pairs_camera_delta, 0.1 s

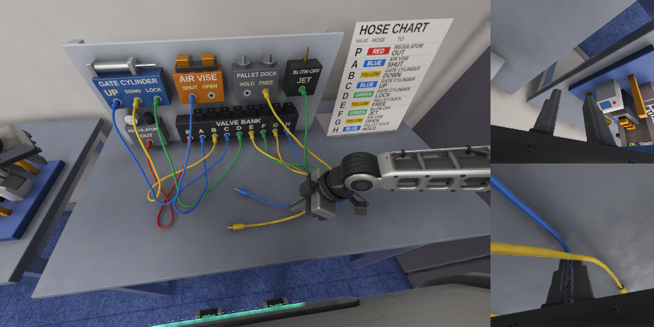R 143 121 516, -37 50 78, -22 77 -60, 5. L -495 4 422, -33 24 91, -74 53 -41, 30. Base. Head -7 52. Camera 514, 0 -62 -79

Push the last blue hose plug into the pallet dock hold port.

R: position x=+0 y=+6 z=+8 grip=+15 | L: position x=+0 y=+0 z=+0 | base forward=+0 left=+0 turn_left=+0.0 | head pan=+0.0 tilt=-0.2
